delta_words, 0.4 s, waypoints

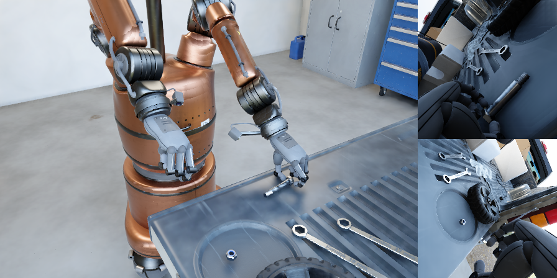R -64 379 485, -6 97 -24, 65 -14 -75, 15, tips 14 20 91, 14 59 91, 5 37 63, -8 34 56. L 180 489 604, 12 98 -15, -59 19 79, 15, tips 14 -20 90, 14 -59 91, 5 -37 62, -8 -34 56. Camera 1326, 0 52 85, 100 1 0

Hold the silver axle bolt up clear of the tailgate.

R right 0 close 1t500500500i500500500m500500500r500500500 L right 0 close 4t500497500i500503500m500500501r500500501
